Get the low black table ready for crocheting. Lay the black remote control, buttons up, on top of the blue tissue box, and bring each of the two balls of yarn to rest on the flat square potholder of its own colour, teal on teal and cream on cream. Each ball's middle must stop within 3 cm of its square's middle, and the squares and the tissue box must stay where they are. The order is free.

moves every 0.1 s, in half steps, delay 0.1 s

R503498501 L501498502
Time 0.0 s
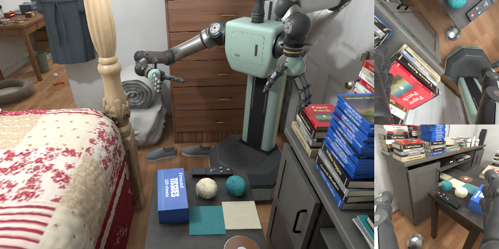C532 R476633557570507429430488430126t500425645i523574647m500574647r477574647e466639674 L581607465500600500429500571126t500576645i523426647m500426647r477426647e633536520

R503496501 L501496502
R501488502e498488496 L503488501e495490498
R501476502e498476496 L503478501e497480497
R502468504e499468498 L503468501e497470497
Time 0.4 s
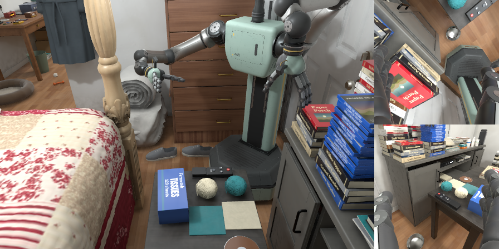C532 R476630557570507429430488430126t500425645i523574647m500574647r477574647e466636674 L581605465500600500429500571126t500576645i523426647m500426647r477426647e633534520

R503460503e498462496 L502460504e495462498
R503450501e498456496 L501450502e492456501
R503446501e498454494 L501446502e488454503
R501450502e498456496 L503448501e490456502
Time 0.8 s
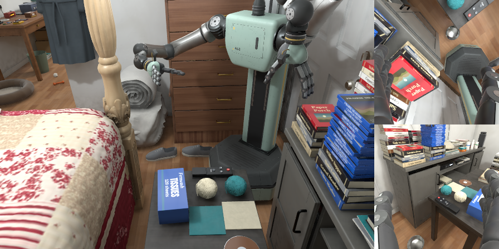C532 R476620557570507429430489430126t500425645i523574647m500574647r477574647e466628674 L581595465500600500429500571126t500576645i523426647m500426647r477426647e633524521

R501454502e498456496 L503454501e493458499
R501458502e498458496 L503458501e495460498
R503460501e498460496 L501462502e497462497
R503460501e498460496 L501462502e495462498
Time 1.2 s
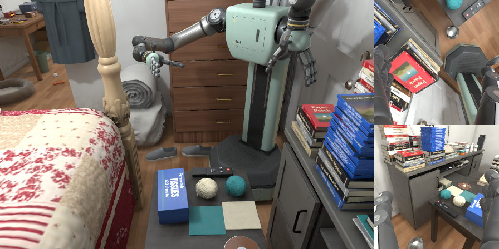C532 R476611557570507429430488430126t500425645i523574647m500574647r477574647e466618674 L581585465500600500429500571126t500576645i523426647m500426647r477426647e633515521

R503456501e498458496 L502458504e493460499
R501458502e498458496 L503458503e495462498
R501462502e500460496 L503460501e496464495
R501458502e500458496 L501458502e494460496
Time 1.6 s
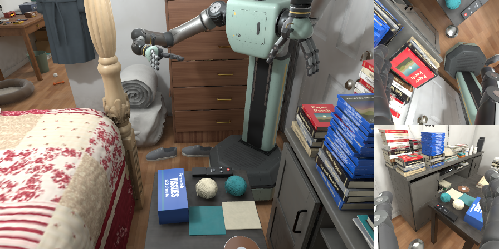C532 R476602557570507429430488430126t500425645i523574647m500574647r477574647e466609674 L581576465500600500429500571126t500576645i523426647m500426647r477426647e633506521

R503458501e498458496 L501458502e495460498
R503456501e498458496 L501458502e493460499
R503458501e498458496 L503458501e495460498
R501458502e498458496 L503458501e495460498
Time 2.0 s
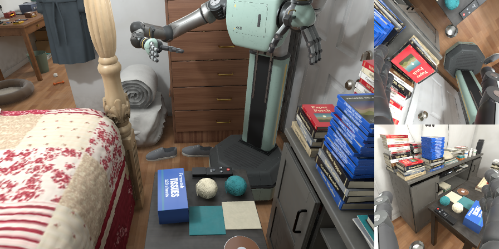C532 R476593557570507429430488430126t500425645i523574647m500574647r477574647e466600674 L581567465500600500429500571126t500576645i523426647m500426647r477426647e633497521

R502458504e498458496 L503458503e495460498
R503454503e498458496 L501456502e493458499
R503456501e498458496 L501456502e493460499
R503460501e498460496 L503460503e495462498
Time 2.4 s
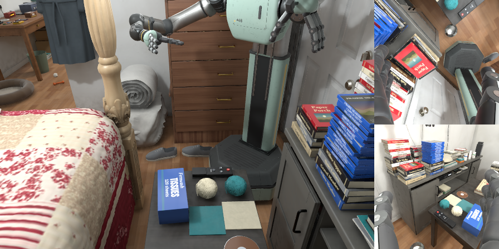C532 R476583557570507429430488430126t500425645i523574647m500574647r477574647e466591674 L581558465500600500429500571126t500576645i523426647m500426647r477426647e633488521

R501466502e500462496 L503466503e498464494
R501472502e501464497 L501472502e499468492
R503484501e501476497 L501484502e497482493
hold
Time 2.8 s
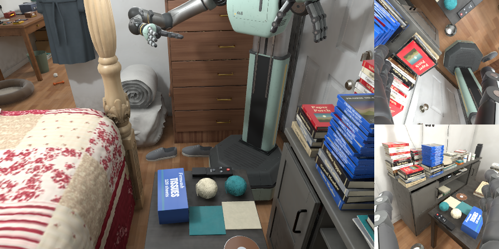C532 R476578557570507429430488430126t500425645i523574647m500574647r477574647e466584674 L581552465500600500429500571126t500576645i523426647m500426647r477426647e634481520

hold
R501496502
hold
hold
hold
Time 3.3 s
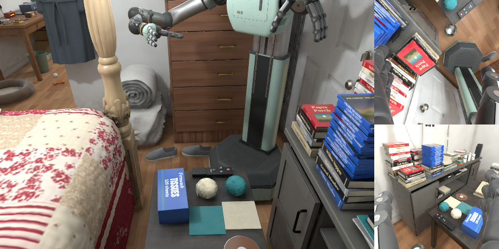C532 R476578557570507429430488430126t500425645i523574647m500574647r477574647e466584674 L581552465500600500429500571126t500576645i523426647m500426647r477426647e634481520

L506498499
L514498496500496504500
L524498494501492506500
L534500492502490510500
L541504489503490512500
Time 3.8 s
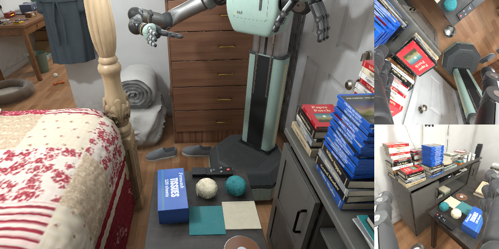C532 R476578557570507429430488430126t500425645i523574647m500574647r477574647e466584674 L584552464497600501427497568126t500576645i523426647m500426647r477426647e640483519

L547508488504488514500
L549512488503484516500
L550516489503482518500
L551524491507482521500
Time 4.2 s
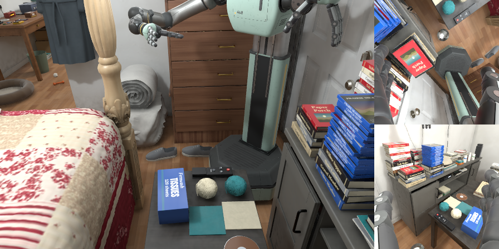C532 R476578557570507429430489430126t500425645i523574647m500574647r477574647e466584674 L593555461485599502421486559126t500576645i523426647m500426647r477426647e654489518

L547530493508484523500
L540538498510484524500
L529544501511484526500
L519550505514484527500
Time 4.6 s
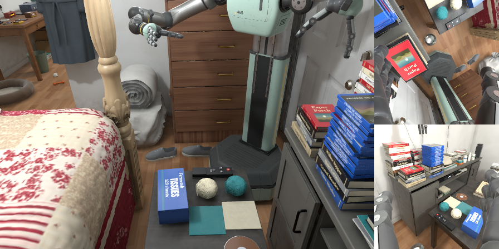C532 R476578557570507429430488430126t500425645i523574647m500574647r477574647e466584674 L602562459467594506418468547126t500576645i523426647m500426647r477426647e671504516

L507552510514486527500
L493552514514490527500
L479550516514492527500e534590492
L466548521514494527500e523588492
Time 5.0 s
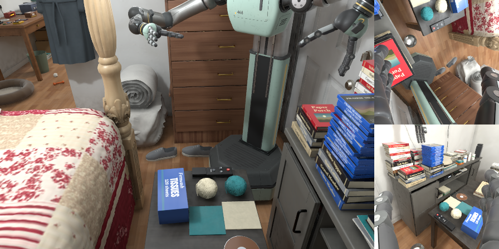C532 R476578557570507429430488430126t500425645i523574647m500574647r477574647e466584674 L602574461448584512423447535126t500576645i523426647m500426647r477426647e682525514

L456542523513496525500
L448538527515498524500
L445530528512500523500
L443522529511502521500e487580490
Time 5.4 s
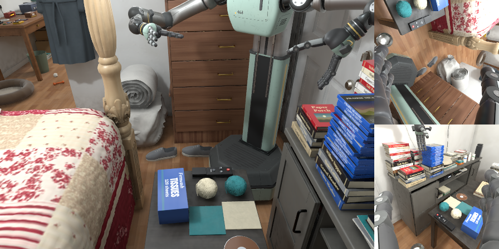C532 R476578557570507429430488430126t500425645i523574647m500574647r477574647e466584674 L592583465433571520433430526126t500576645i523426647m500426647r477426647e683545511

L441518530511502519500
L445510528510502518500
L453506527508502514500e482548493
L460502524505504511500e476546491
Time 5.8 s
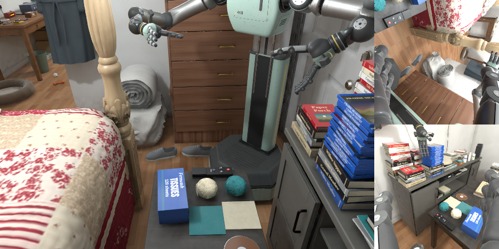C532 R476578557570507429430488430126t500425645i523574647m500574647r477574647e466584674 L579586471424560526444420521126t500576645i523426647m500426647r477426647e680558510

L471500519504502509500
L481500512503502507500
L491498508
hold
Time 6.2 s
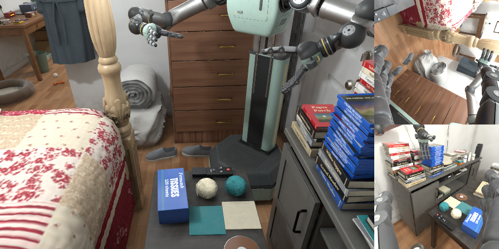C532 R476578557570507429430488430126t500425645i523574647m500574647r477574647e466584674 L573587474421554530450416520126t500576645i523426647m500426647r477426647e677563509

hold
hold
hold
L502498506
L503498507
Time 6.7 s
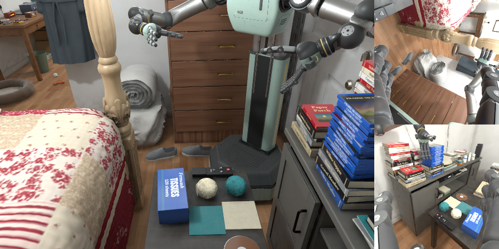C532 R476578557570507429430488430126t500425645i523574647m500574647r477574647e466584674 L573587474421554530450416520126t500576645i523426647m500426647r477426647e677563509

hold
hold
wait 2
L500502504
L495506504499500498500
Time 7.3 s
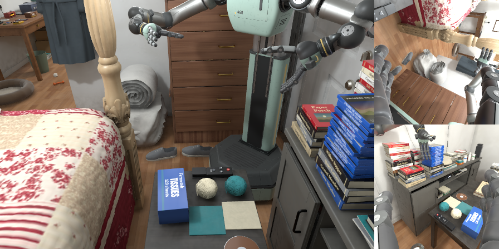C532 R476578557570507429430488430126t500425645i523574647m500574647r477574647e466584674 L573587475421554530450416520126t500576645i523426647m500426647r477426647e677563509

L490510507
L485514506499500498500
L482520508498500496500
L480522509498500496500
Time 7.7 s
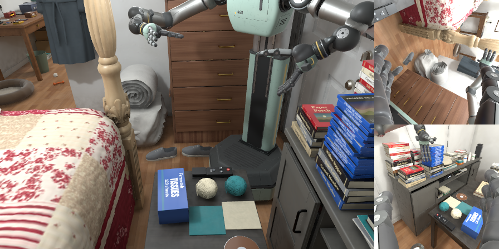C532 R476578557570507429430488430126t500425645i523574647m500574647r477574647e466584674 L569591475422556529448417520126t500576645i523426647m500426647r477426647e675565508

L476526510498500496500e484506487
L470530511498502494500e479504487
L466530512497502493500e474506485
L462532514497502493500e471506484
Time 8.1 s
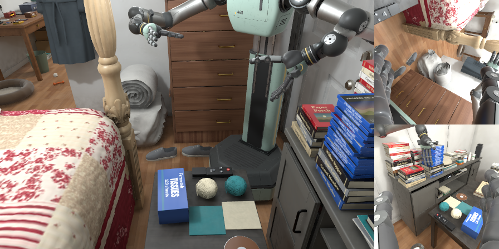C532 R476578557570507429430488430126t500425645i523574647m500574647r477574647e466584674 L563597477425560530445420522126t500576645i523426647m500426647r477426647e671566506

L461534515495502493500e471506484
L460536517494502492500e469506483
L458538518493504490500e466500482
L456538519492504491500e463500481
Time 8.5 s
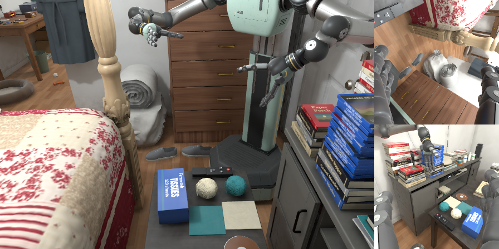C532 R476578557570507429430489430126t500425645i523574647m500574647r477574647e466584674 L554606480430565529440424526126t500576645i523426647m500426647r477426647e665566502

L456536519489504490500e462498482
L457538521488504488500e459494481
L459536520486504488500e458488479
L464534518484504487500e459486481
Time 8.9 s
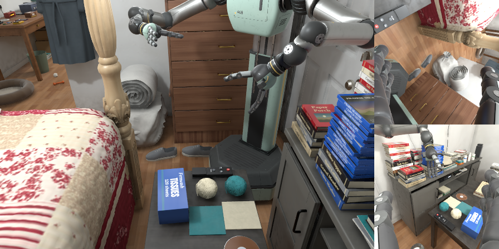C532 R476578557570507429430489430126t500425645i523574647m500574647r477574647e466584674 L544615484437573525435432535126t500576645i523426647m500426647r477426647e657565498

L465534515484504487500e457484481
L472532510484504487500e460478483
L478530505481504486500e460472483
L483528501478502485500e461468484
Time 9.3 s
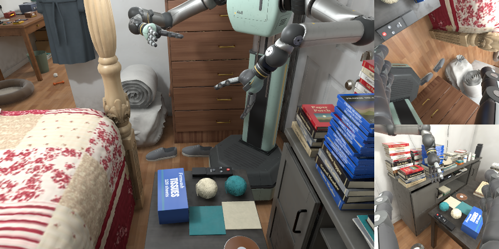C532 R476578557570507429430489430126t500425645i523574647m500574647r477574647e466584674 L538623486445582517430444545126t500576645i523426647m500426647r477426647e648560495

L488524497479502487500e461468486
L495522489477502486500e467460488
L499518483475500487500e465460489
L506516478475500487500e473460492
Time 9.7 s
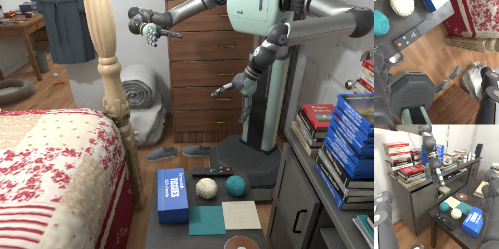C532 R476578557570507429430489430126t500425645i523574647m500574647r477574647e466584674 L536628483454589503426460554126t500576645i523426647m500426647r477426647e641551492

L510512474477500488500e473458492
L516508467477498488500e475462498
L518502466478498490500e480462498
L522502464478498490500e478462499
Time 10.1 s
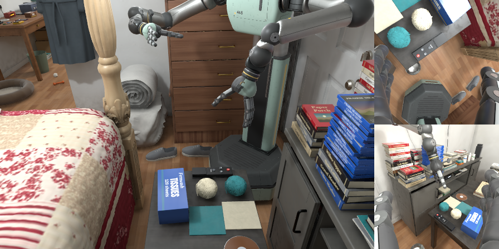C532 R476578557570507429430488430126t500425645i523574647m500574647r477574647e466584674 L539631476462591487423476559126t500576645i523426647m500426647r477426647e637543492

L523496462478496490500e480464500
L524494464481496491500e486464502
L522492466482498493500e486468502
L523490468484498494500e490474502
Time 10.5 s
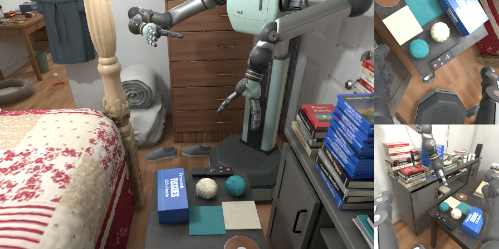C532 R476578557570507429430489430126t500425645i523574647m500574647r477574647e466584674 L543630467468591472421490560126t500576645i523426647m500426647r477426647e635535492

L521490473487498495500e490476502
L520492476487496495500e490480502
L515492480489498496500e490484502
L512494486493498499500e492488501
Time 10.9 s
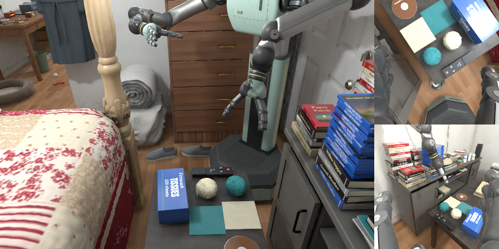C532 R476578557570507429430488430126t500425645i523574647m500574647r477574647e466584674 L547629461472589464419499559126t500576645i523426647m500426647r477426647e634530493

L508496492
L504496498497500499500
L503498501499500498500
hold
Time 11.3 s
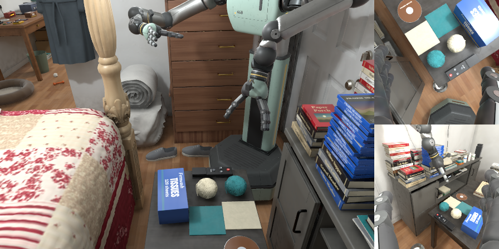C532 R476578557570507429430488430126t500425645i523574647m500574647r477574647e466584674 L548628460473588462419500559126t500576645i523426647m500426647r477426647e634529493

hold
hold
R503500503 L503502501
R503510503e498512496 L503510501e496514500
R501520502e498524494 L503520501e496524500
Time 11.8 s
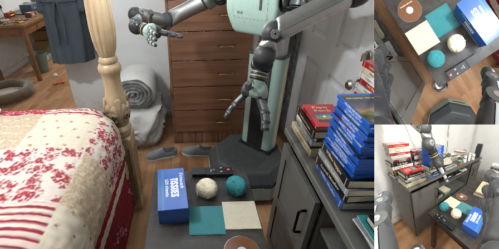C532 R476578557570507429430488430126t500425645i523574647m500574647r477574647e466585674 L548629460473588462419500559126t500576645i523426647m500426647r477426647e634530493

R500530500e499534494 L501530502e496534500
R503536501e499538494 L498536501e496540500
R503546503e500542496 L501546502e495546498
R503548501e501540497 L503548501e495546498
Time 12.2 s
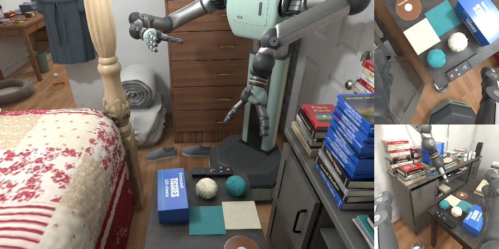C532 R476586557570507429430488430126t500425645i523574647m500574647r477574647e466593674 L548637460473588462419500559126t500576645i523426647m500426647r477426647e634539493

R501542502e498538496 L503542501e496542500
R502542504e498542496 L503542501e496542500
R503542501e498542496 L501540502e496544500
R503540501e499542494 L501540502e496544500
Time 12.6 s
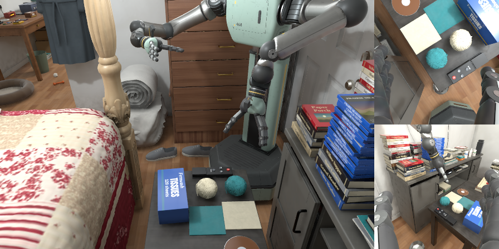C532 R476597557570507429430489430126t500425645i523574647m500574647r477574647e466603674 L548647460473588462419500559126t500576645i523426647m500426647r477426647e633548493

R501536502e499540494 L501536502e496540500
R503538501e498540496 L501538502e496542500
R503540503e498540496 L501540502e496544500
R502538504e498540496 L503538501e496542500
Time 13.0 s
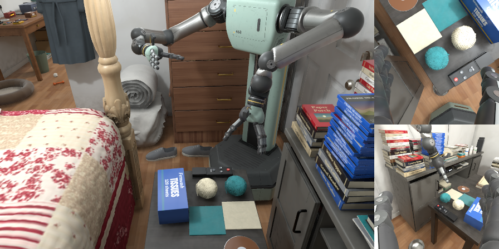C532 R476606557570507429430488430126t500425645i523574647m500574647r477574647e466612674 L548656460473588462419500559126t500576645i523426647m500426647r477426647e633557493

R501542502e500540496 L503540501e496542500
R503540501e500540496 L501540502e496542500
R503538501e498538496 L501538502e496540500
R501534502e498538496 L501536502e496540500
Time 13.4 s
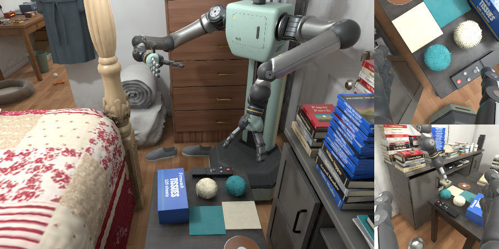C532 R476615557570507429430489430126t500425645i523574647m500574647r477574647e466621674 L548665460473588462419500559126t500576645i523426647m500426647r477426647e633566493

R501536502e498540496 L501538502e497542499
R503542501e500542496 L503540501e497544499
R503538501e500538496 L502536499e497540499
R503534501e498536496 L501534502e496538500
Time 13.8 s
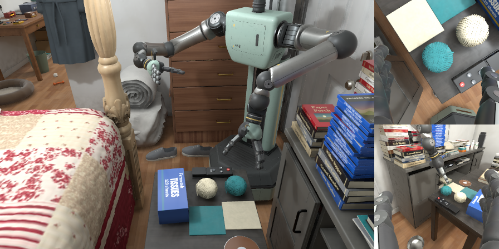C532 R476624557570507429430489430126t500425645i523574647m500574647r477574647e466630674 L548674460473588462419500559126t500576645i523426647m500426647r477426647e634575493

R501532502e498538496 L501534502e496538500
R501528502e498538494 L501530502e498536501
R501520502e498530494 L501520502e498528501
R503508501
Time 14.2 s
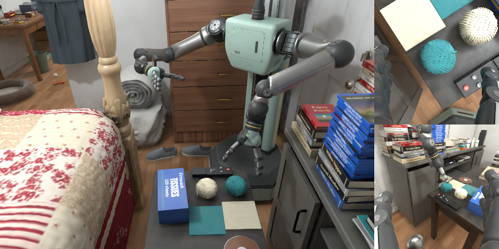C532 R476631557570507429430488430126t500425645i523574647m500574647r477574647e466638674 L548682460473588462419500559126t500576645i523426647m500426647r477426647e634583493

L503500501
hold
hold
L500500500
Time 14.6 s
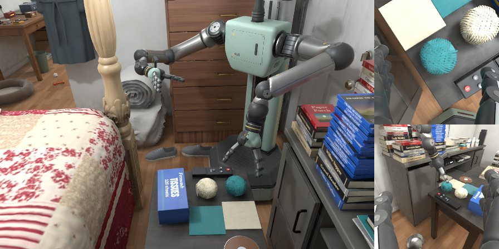C532 R476631557570507429430488430126t500425645i523574647m500574647r477574647e466638674 L548682460473588462419500559126t500576645i523426647m500426647r477426647e634583493

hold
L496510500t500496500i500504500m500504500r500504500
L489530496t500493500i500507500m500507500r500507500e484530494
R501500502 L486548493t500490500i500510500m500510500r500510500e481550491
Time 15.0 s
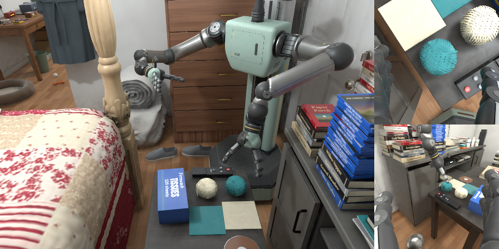C532 R476631557570507429430488430126t500425645i523574647m500574647r477574647e466638674 L547684459473588462419500559126t500573645i523429647m500429647r477429647e632585492

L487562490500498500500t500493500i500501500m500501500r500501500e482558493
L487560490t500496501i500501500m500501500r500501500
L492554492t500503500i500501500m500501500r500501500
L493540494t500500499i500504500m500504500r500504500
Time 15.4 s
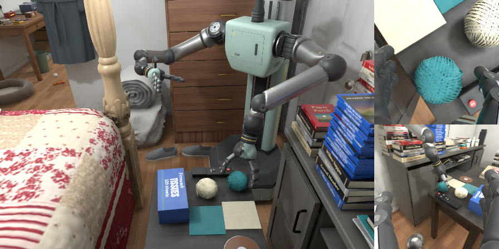C532 R476632557570507429430489430126t500425645i523574647m500574647r477574647e466638674 L544697457473589462419500558115t500566646i523434647m500434647r477434647e628595491

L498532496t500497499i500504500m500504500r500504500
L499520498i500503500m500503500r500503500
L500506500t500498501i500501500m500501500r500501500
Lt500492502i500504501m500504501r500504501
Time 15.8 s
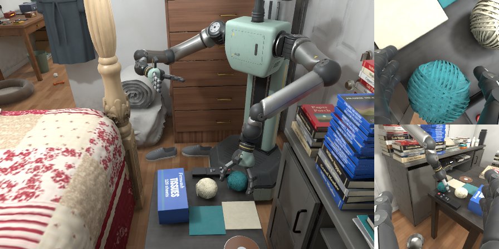C532 R476632557570507429430488430126t500425645i523574647m500574647r477574647e466638674 L544703456473588462419500558108t500564645i523438647m500438647r477438647e626598491

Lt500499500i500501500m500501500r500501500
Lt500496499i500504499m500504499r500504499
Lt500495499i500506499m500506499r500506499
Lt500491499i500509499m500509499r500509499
